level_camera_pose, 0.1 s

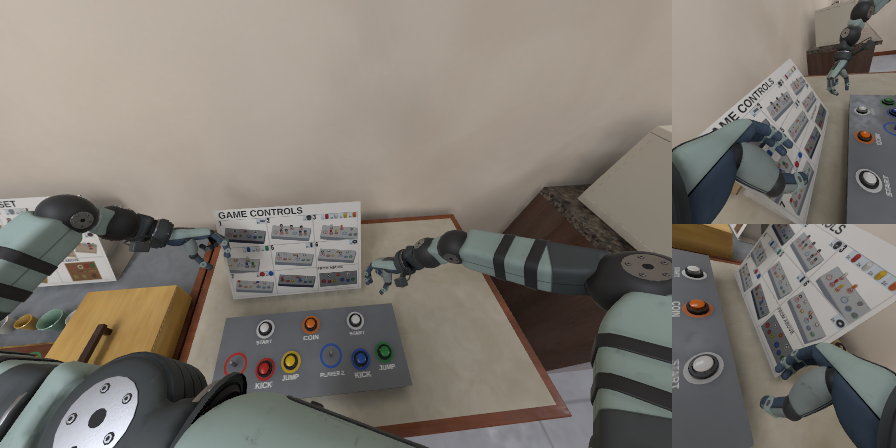R 116 610 289, -15 92 -36, -64 18 74, 34, tips 13 16 105, 20 62 106, 5 62 106, -8 34 56. L -294 480 296, 41 83 -37, -61 -5 -79, 34, tips 13 -16 105, 20 -62 106, 5 -62 106, -8 -34 55. Base. Head 16 49. Camera 1518, 0 76 65, 100 0 0
R529653322485592464436518574034t500500500i500500500m500500500r500500500 L427620324541583463439495421034t500500500i500500500m500500500r500500500 B500500500 E500500

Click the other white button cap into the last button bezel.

R531653327475588460446522581034m500501501 L419627326550578463450490414034i500499500 E499500
